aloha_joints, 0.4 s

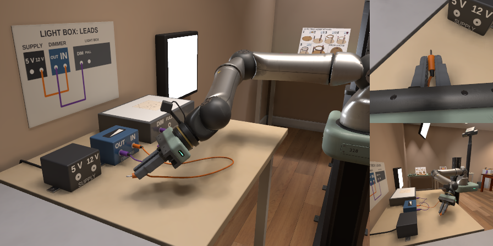R joints 91 89 80 105 -147 62 -98, 544 -468 863, 55 -61 -58, -75 -67 -1, 11. Torso joints 503. Base. Camera 1092 -58 1220, -83 -44 -33, -47 88 0
[1.593, 1.556, 1.403, 1.834, -2.562, 1.075, -1.714, 0.10, 0.503, 0.000, 0.000, 0.000]

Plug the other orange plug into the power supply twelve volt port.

[1.400, 1.564, 1.380, 1.524, -2.534, 1.361, -1.480, 0.00, 0.503, 0.000, 0.000, 0.000]
